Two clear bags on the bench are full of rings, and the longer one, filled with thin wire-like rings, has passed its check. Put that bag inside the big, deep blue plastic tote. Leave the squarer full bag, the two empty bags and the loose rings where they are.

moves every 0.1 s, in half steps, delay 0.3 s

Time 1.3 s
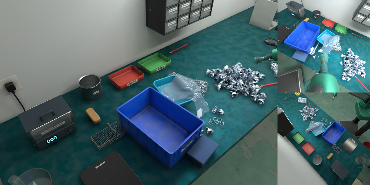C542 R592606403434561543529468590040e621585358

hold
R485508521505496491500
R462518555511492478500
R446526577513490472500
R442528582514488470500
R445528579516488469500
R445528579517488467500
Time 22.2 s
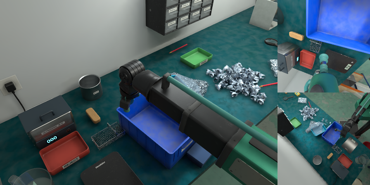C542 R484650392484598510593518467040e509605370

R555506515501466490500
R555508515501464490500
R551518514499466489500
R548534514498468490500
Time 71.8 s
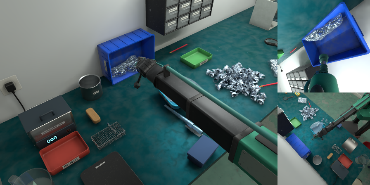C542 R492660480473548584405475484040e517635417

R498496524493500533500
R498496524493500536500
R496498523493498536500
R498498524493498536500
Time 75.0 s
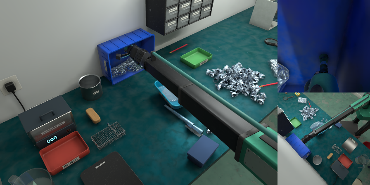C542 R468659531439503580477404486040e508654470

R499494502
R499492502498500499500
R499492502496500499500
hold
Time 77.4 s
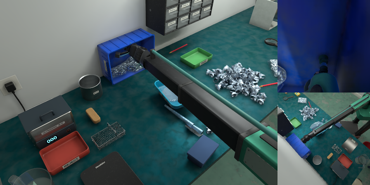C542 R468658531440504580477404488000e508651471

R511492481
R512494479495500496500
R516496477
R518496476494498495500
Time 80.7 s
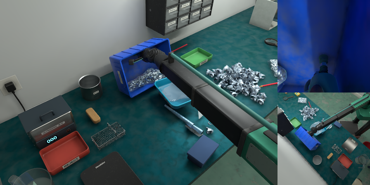C542 R488661505444538574457411514000e525639447

R485512521479498485500
R485514521479498485500
R486514520479498485500
R486516520479498485500
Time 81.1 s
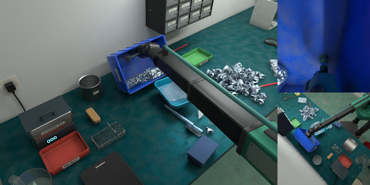C542 R484664510449553568448418526000e519635455

R487516518480498486500
R491510514486498488500
hold
hold
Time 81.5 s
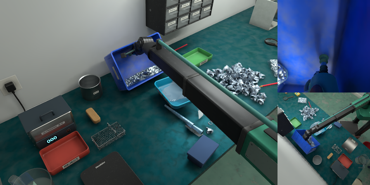C542 R480668515456567559440429536000e513633464

hold
R495506506489500494500
R488516514482500487500
R487522515479500485500
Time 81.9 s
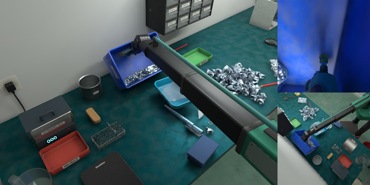C542 R479669517458572556437433539000e510633467

R488522514480498486500
R490524512480498486500
R493524512480500486500
R494526508480500486500
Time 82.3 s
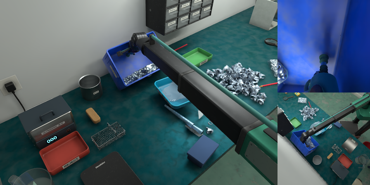C542 R477673519464579549433441546000e506632473

R497526503480500486500
R503528497480500486500
R508528491482500487500
R512526486483500489500
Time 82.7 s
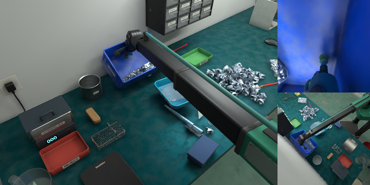C542 R475678522472588538428455552000e500633482

R514524483485500490500
R514522480488500490500
R516520477489500491500
R519520477488500493500
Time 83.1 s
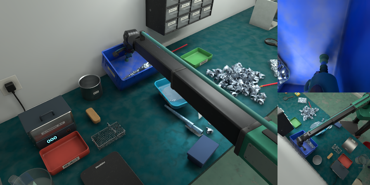C542 R476685521482595524424471558000e496637488

R519520477489500494500
R518518478491500492500
R518516478491500492500
R517514480492500494500
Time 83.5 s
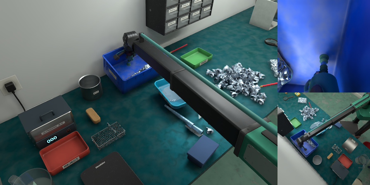C542 R478689518488598516422481560000e495639488

R517514480494500495500
R515512479494500495500
R515510479493500496500
R514508483494500498500
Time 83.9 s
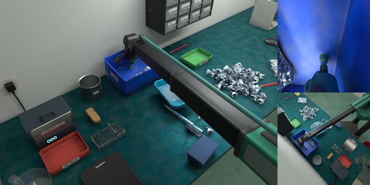C542 R481692514494599509421490561000e496642488

R512508486495500496500
R510506488497500497500
R509504489497500497500
R508504491
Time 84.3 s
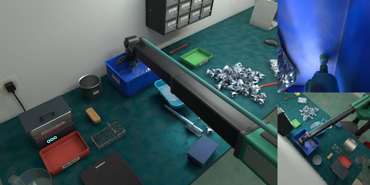C542 R484696511497600503421496561000e496644487

R505504494498500499500
R505502494
R505504494498500499500
hold
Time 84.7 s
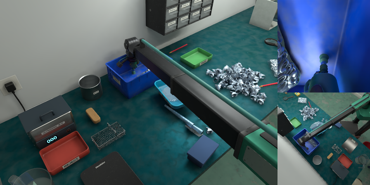C542 R485698509500600500421500561000e496646487

hold
R504502493
R502500494503500503500
R502498494503498503500
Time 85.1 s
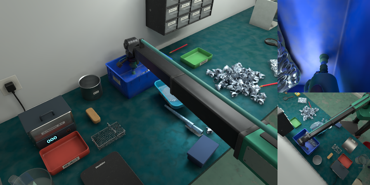C542 R485698509501600499421502561000e496647487

R501496493
R497494487502494504500
R495494481502490504500
R492494475502486501500
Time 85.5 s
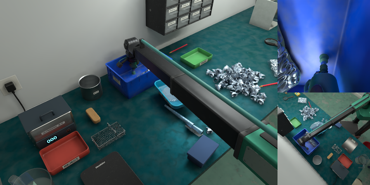C542 R485698509501600500420501561000e496646487

R489496470502484501500
R487496469502484501500
R486496467502482501500
R483496467502482501500
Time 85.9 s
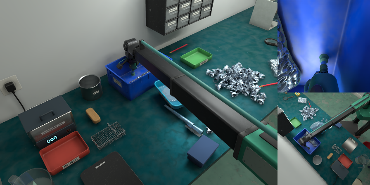C542 R484698505500600500416501554000e496646484

R483494467502482501500
R481494466502480501500
R481496466502480501500
R480496468500480503500
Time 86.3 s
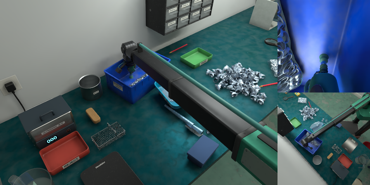C542 R481698499500600500410500543000e493646478

R480496468500480503500
R480496468500480500500
R482496469500482500500
R490496481502488501500
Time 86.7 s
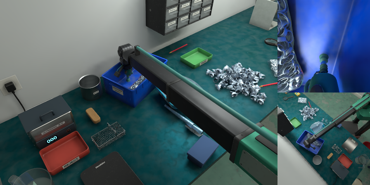C542 R476698491499600500404499527000e489646470

hold
R500496497
hold
R497496497500498500500
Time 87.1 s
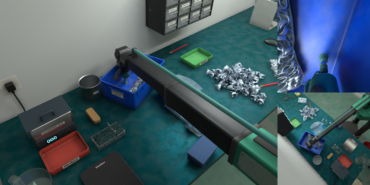C542 R474698487500600500402500519000e487646466

R483496489500490500500
R468496479502482501500
R462496474502480501500
R465496473500482500500
R468496473500484500500
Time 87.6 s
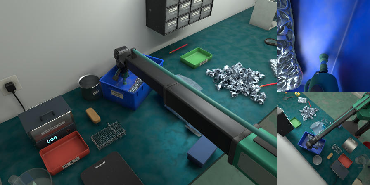C542 R472697486500600500401500514000e486646465

R471496473502484501500
R475496471502486501500
R480496471499488502500
R489496470499488502500
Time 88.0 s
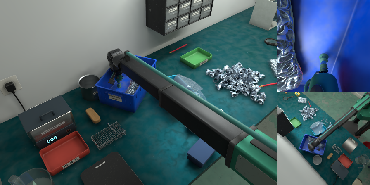C542 R464697480500600500400500498000e478646459

R494496469502488501500
R503496471502488501500
R512496471500486500500
R518496468500484500500
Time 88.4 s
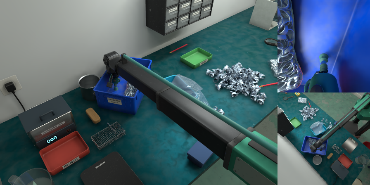C542 R461697474500600500401500489000e476646453

R523496467500482500500
R525496466500482500500
R526496469500484500500
R520496470500484500500
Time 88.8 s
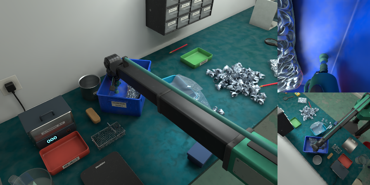C542 R463697468500600500402500478000e477646449

R514496470500486503500
R503496469500488503500
R494496469500488500500
R483496470500486500500
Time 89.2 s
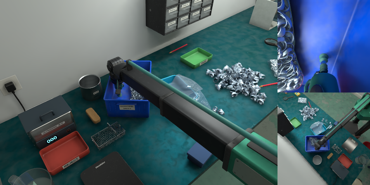C542 R467697462500600500406500466000e482646442

R477496471500482500500
R470496470500482500500
R468496473500484500500
R478498482
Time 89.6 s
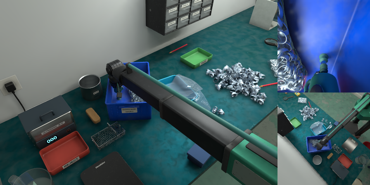C542 R466697456500600500410500457000e481646437

R492500494
hold
hold
R498500499500500500530
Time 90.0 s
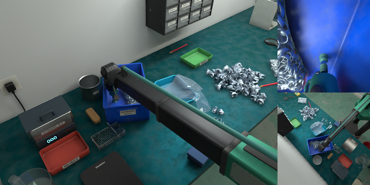C542 R461697452500600500414500449000e476646432

hold
hold
hold
hold
hold
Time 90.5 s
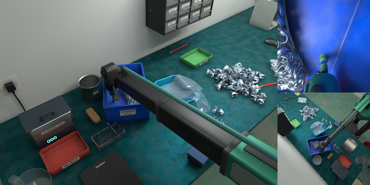C542 R461697452500600500414500449000e476646432

R502500501
hold
R503498503
R502498501
R500496500
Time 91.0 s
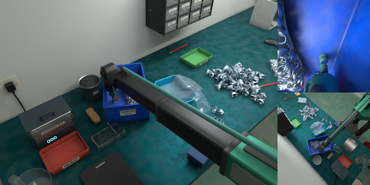C542 R461698451500600500414500449040e476646432

R500494500
R503492500
R507490498500496500500
R513486497500490500500
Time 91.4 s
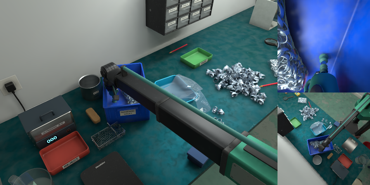C542 R461697452500600500414500449040e476645432

R519482495500482500500
R518486494500482500500
R510494498500490500500
hold
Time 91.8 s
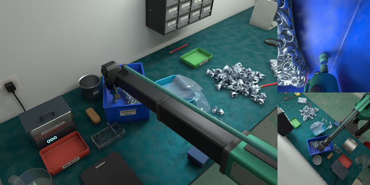C542 R462695451500600500416500446040e478643432

hold
hold
R507496495500486500460
R512494492500470500500
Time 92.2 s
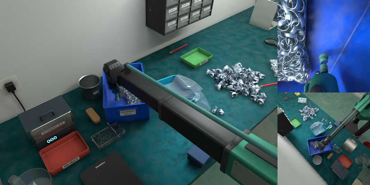C542 R465693451500600500421500439040e480642431

R512494492500464500500
R506498492500464500500
R504498493500464500500
R504498493500464500500
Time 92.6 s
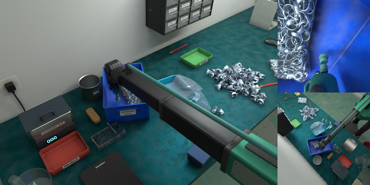C542 R466692450500600500431500428040e481641430

R504498493500464500500
R504500493500466500500
R504500493500464500500
R505500494500464500500
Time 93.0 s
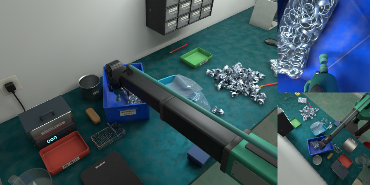C542 R467692448500600500453500412000e482641428

R504498493500464500500
R505498491500464500500
R506500487500464500500
R508502484500464500500
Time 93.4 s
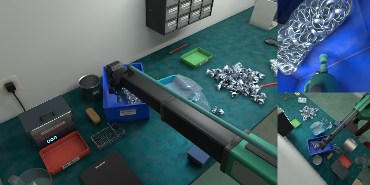C542 R468692446500600500482500402000e483641426

R508502481500466500500
R509502479500464500500
R511502478500464500500
R511504478500464500500
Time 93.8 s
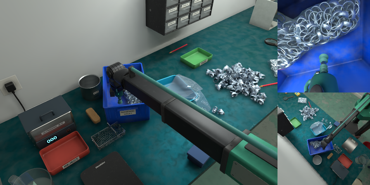C542 R470692443500600500509500400000e485641423

R509504479500464500500
R509502479500464500500
R509502479500464500500
R509502479500464500500
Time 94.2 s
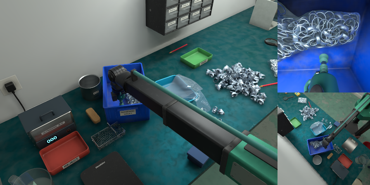C542 R472693438500600500533500406000e487641419

R508502478500464500500
R508502478500466500500
R508506481500470500500
R508508484500472500500
